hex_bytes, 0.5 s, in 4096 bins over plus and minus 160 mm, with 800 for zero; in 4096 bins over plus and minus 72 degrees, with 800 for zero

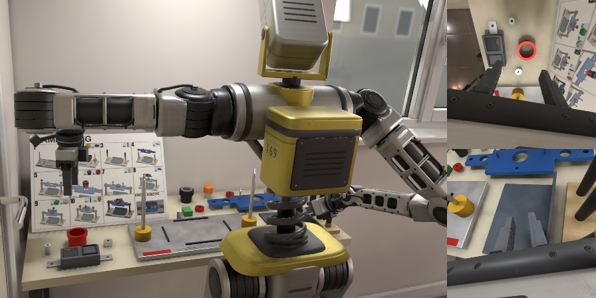R 316 591 1253, -50 59 63, 78 0 63, 23. L -382 476 1061, 0 100 0, -11 0 99, 62. Base. Camera 668, 2 30 95, 100 -8 0

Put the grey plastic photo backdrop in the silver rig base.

76E98070167A81E919D16800800800800800800700800800800
